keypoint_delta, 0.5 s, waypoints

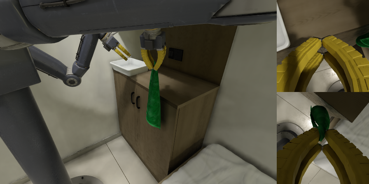R 71 193 601, 12 96 25, 90 0 -43, 0. L -69 196 816, 64 72 27, 38 0 -92, 0. Camera 1260, -1 47 88, 100 2 0

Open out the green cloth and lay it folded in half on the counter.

R500500500496500502504500498 L500500500500500500500500500
